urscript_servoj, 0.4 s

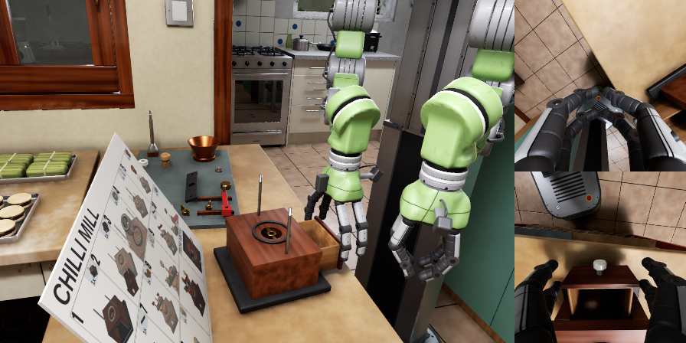R joints -44 7 50 52 126 140 93, 429 141 69, 1 0 -100, 22 97 0, 122, tips 18 -69 147, 18 69 147, -18 69 147, -18 -69 146. L joints 20 -28 87 55 117 151 -137, 435 329 116, 0 0 -100, 59 -81 0, 4, tips 18 10 147, 18 -10 147, -18 -10 147, -18 10 147. Torso joints 735. Base. Camera 935 568 490, -53 -74 -42, -82 57 5
servoj([-0.7766, 0.1299, 0.8697, 0.9093, 2.1905, 2.4446, 1.6280]) # right
rq_move(8) # right
set_thumb([0.018, -0.069, 0.147]) # right
set_index([0.018, 0.069, 0.147]) # right
set_middle([-0.018, 0.069, 0.147]) # right
set_ring([-0.018, -0.069, 0.146]) # right
servoj([0.3542, -0.4910, 1.5248, 0.9555, 2.0447, 2.6412, -2.3922]) # left
rq_move(247) # left
set_thumb([0.018, 0.010, 0.147]) # left
set_index([0.018, -0.010, 0.147]) # left
set_middle([-0.018, -0.010, 0.147]) # left
set_ring([-0.018, 0.010, 0.147]) # left
set_torso([0.735])
set_base([0.000, 0.000, 0.0000])

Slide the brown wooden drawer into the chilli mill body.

servoj([-0.8190, 0.0722, 0.9064, 0.9458, 2.1622, 2.4858, 1.6407]) # right
rq_move(9) # right
set_index([0.018, 0.068, 0.147]) # right
servoj([0.3536, -0.4872, 1.5221, 0.9538, 2.0454, 2.6400, -2.3908]) # left
rq_move(248) # left
set_thumb([0.018, 0.010, 0.146]) # left
set_base([0.000, 0.000, 0.0001])
